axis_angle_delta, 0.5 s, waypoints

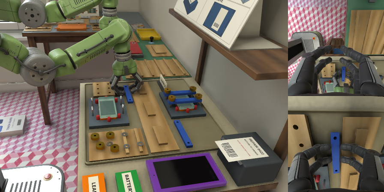R 547 16 10, 12 0 -99, 99 1 12, 20, tips 18 -18 131, 18 18 131, -18 18 131, -18 -18 131. L 500 217 121, 0 0 -100, 100 -4 0, 21, tips 19 19 147, 18 -18 146, -18 -18 146, -18 18 146. Base. Camera 409 -824 512, 21 83 -52, 98 -21 5

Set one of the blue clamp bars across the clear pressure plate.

right position: 0.0 0.0 -0.5; rotation: 0.74 -0.65 0.16 0.1; gripper: 0.1; thumb: 0.0 0.8 -0.3; index: 0.0 -1.2 -0.6; middle: 0.0 -1.2 -0.6; ring: 0.0 1.2 -0.5
left thumb: 0.0 0.0 0.0; index: 0.0 0.0 0.0; middle: 0.0 0.0 0.0; ring: 0.0 0.0 0.0
